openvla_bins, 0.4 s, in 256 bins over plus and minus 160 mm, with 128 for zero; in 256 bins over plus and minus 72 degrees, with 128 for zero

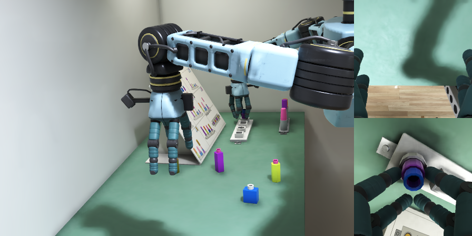R 251 -13 1863, 9 96 27, 27 24 -93, 24, tips 19 -20 131, 19 20 131, -19 8 128, -19 -8 128. L -9 72 927, 8 95 28, 25 -30 92, 112, tips 19 66 131, 19 -66 131, -19 -66 131, -19 66 131. Base. Camera 582, -8 -95 -29

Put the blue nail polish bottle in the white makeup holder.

126 102 120 128 128 128 79 128 125 128 128 132 128 128 139 130 128 117 130 128 128 128 128 128 128 255 128 128 128 128 128 128 128 128 128 128 128 128 128 128 128
